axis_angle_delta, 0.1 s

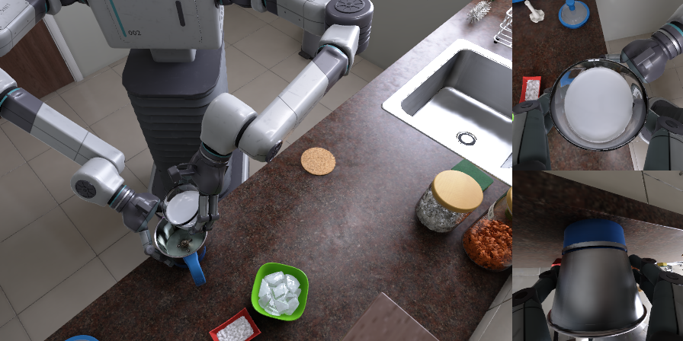R 680 116 56, 34 78 -53, -92 40 0, 94, tips 0 -59 145, 12 51 147, -12 54 147. L 671 149 170, 31 -39 -87, -85 -52 -6, 74, tips 0 47 145, 12 -43 147, -12 -44 147. Camera 1037 294 836, -58 -1 -81, -1 100 0

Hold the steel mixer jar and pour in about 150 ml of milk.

right position: 0.0 0.0 0.1; rotation: -0.40 -0.91 0.09 0.2; gripper: 7.9; thumb: 0.0 3.5 -0.2; index: 0.0 -2.7 -0.3; middle: 0.0 -3.1 -0.3
left position: -0.1 0.2 0.2; rotation: 0.92 0.39 -0.01 5.1; gripper: 5.9; thumb: 0.0 -3.3 -0.6; index: 0.0 3.0 -0.6; middle: 0.0 3.0 -0.6
